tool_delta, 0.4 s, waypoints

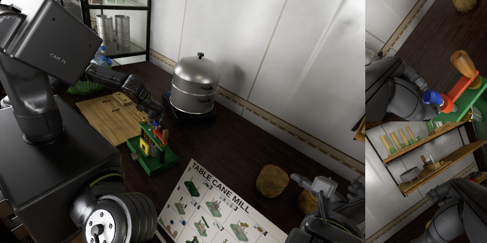R 295 257 214, 18 33 93, 98 -10 -15, 81, tips 13 -10 103, 18 89 104, 3 90 105, -11 90 102, -24 88 86. L -40 527 681, 0 100 0, -92 0 -39, 10, tips 13 -22 104, 14 -51 105, 6 -38 53, -9 -36 47, -18 -35 43. Base. Camera 752, 8 59 80, 99 -14 0

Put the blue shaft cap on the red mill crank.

R500500500500500500500t500500500 L499497507502498500490t501483496i502516494m500500500r500500500l500500500 B500500500
